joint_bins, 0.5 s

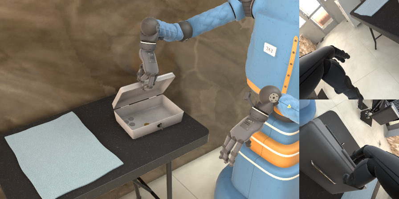R joints 69 28 -39 76 56 -95 -69, 646 -264 198, 32 -43 -84, 5 90 -44, 29, tips 18 33 122, 26 78 126, 6 79 123, -13 41 63. L joints 35 25 -35 112 15 -90 40, 541 171 87, 0 0 -100, -100 0 0, 96, tips 17 13 122, 29 -106 123, 6 -107 125, -18 -107 121. Torso joints 315. Camera 1315 779 895, -48 -70 -54, -82 57 -1

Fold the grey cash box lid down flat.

121 104 85 135 76 139 144 159 127 104 131 129 136 127 128 136 130 128 128 130 128 128 128 128 128 128 128 255 128 128 128 128 128 128 128 128 128 128 128 128 128
